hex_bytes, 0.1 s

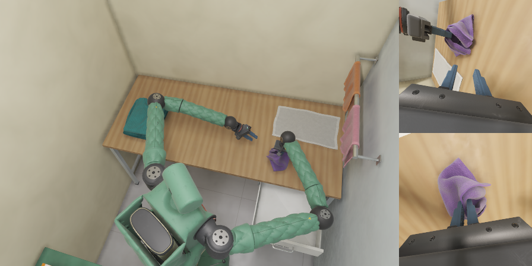R 369 1784 941, -9 100 3, -93 -9 35, 8. L 200 1742 1046, 74 64 -22, -63 77 12, 38. Base. Camera 2698, -8 84 54, 100 10 0

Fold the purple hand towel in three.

8058027FE7DE80D804F607FC81481780F820710A87800800800
